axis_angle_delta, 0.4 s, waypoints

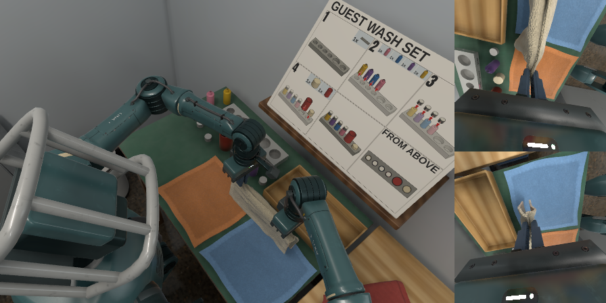R 441 -162 180, -1 0 -100, -100 0 1, 6. L 440 22 181, 0 0 -100, -100 1 0, 5. Base. Camera 112 -287 939, 38 44 -81, 79 -61 4

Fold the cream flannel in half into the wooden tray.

right position: -0.1 -0.1 0.0; rotation: -0.86 -0.16 -0.48 0.3; gripper: 0.5
left position: 0.0 0.2 -0.1; rotation: 0.40 0.12 -0.91 0.2; gripper: 0.0
